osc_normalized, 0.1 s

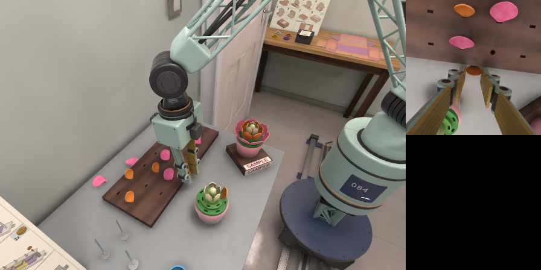R 529 -580 52, 0 14 -99, -100 0 0, 33. Camera 907 -343 636, -65 -33 -68, -48 88 3

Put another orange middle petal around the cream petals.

[-0.003, 0.013, 0.049, 0.000, 0.000, 0.000, 0.64]
